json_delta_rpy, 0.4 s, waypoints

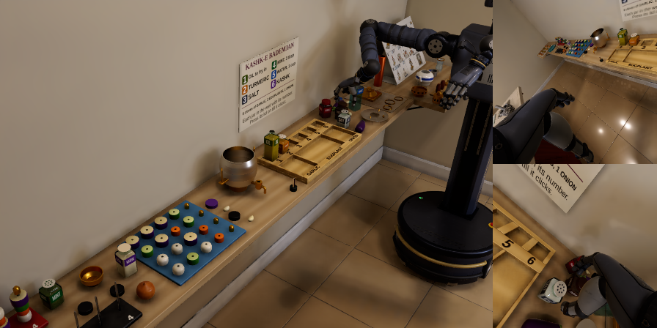R 349 -509 132, -9 0 -100, 1 -100 0, 64, tips 15 7 124, 24 86 126, 6 86 126, -10 40 66, -21 39 60. L 546 15 367, 0 0 -100, -93 37 0, 96, tips 15 12 123, 21 -106 124, 4 -106 125, -13 -107 122, -28 -104 102. Base. Camera 2402 485 1192, -67 -51 -53, -61 79 1

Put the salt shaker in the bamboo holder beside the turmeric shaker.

{"right": {"position": {"x": 2.0, "y": 2.4, "z": -5.1}, "rotation": {"roll": 0.0, "pitch": 0.0, "yaw": 1.5}, "thumb": {"thumb_x": 0.1, "thumb_y": 0.6, "thumb_z": -0.2}, "index": {"index_x": -0.1, "index_y": -0.7, "index_z": 0.0}, "middle": {"middle_x": 0.0, "middle_y": 0.2, "middle_z": 0.0}, "ring": {"ring_x": -0.1, "ring_y": 0.1, "ring_z": -0.4}, "little": {"little_x": 0.3, "little_y": -0.1, "little_z": -0.1}}, "left": {"position": {"x": -0.3, "y": -0.2, "z": 0.0}, "rotation": {"roll": 0.0, "pitch": 0.0, "yaw": 0.1}}, "base": {"forward": -0.1, "left": 0.0, "turn_left": 0.0}}
